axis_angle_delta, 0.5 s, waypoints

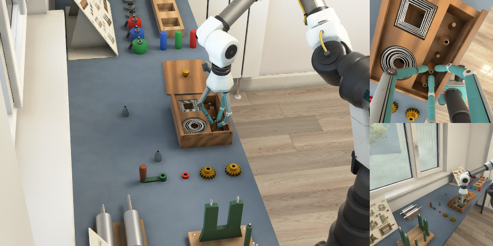R 222 -483 47, 0 0 -100, -87 49 0, 19, tips 0 -16 200, 14 8 200, -13 8 199. Base. Camera 1166 669 1287, -44 -62 -64, -83 56 3

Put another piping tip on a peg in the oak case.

position: 7.4 0.3 3.6; rotation: -0.53 0.84 -0.14 0.4; gripper: 2.7; thumb: 0.0 -0.4 0.0; index: 0.4 0.2 0.0; middle: -0.3 0.2 0.0
base: 0.0 -0.1 0.0
